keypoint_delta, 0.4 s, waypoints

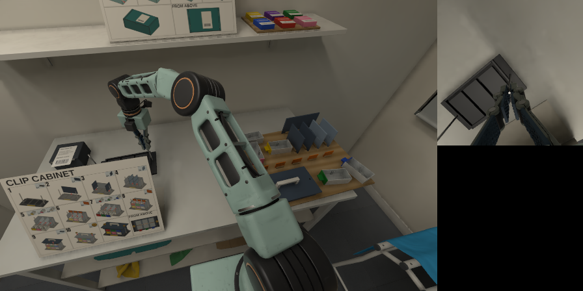R -318 605 560, -2 100 0, 99 1 -16, 5. Base. Head -12 47. Camera 739, 0 73 68, 100 0 0

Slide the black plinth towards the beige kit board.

R539497491509500501498499503 B500500500
